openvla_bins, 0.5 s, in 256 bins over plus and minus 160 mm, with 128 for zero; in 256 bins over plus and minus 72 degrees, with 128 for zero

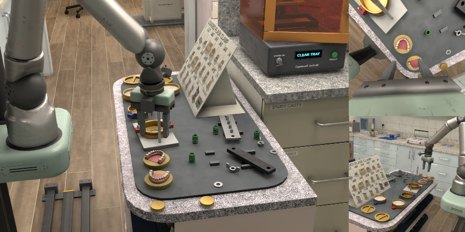R -55 42 1301, 3 90 44, 94 13 -33, 59. Base. Camera 741, -3 -90 -44

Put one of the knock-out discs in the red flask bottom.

134 192 61 128 128 128 120 128 128 128
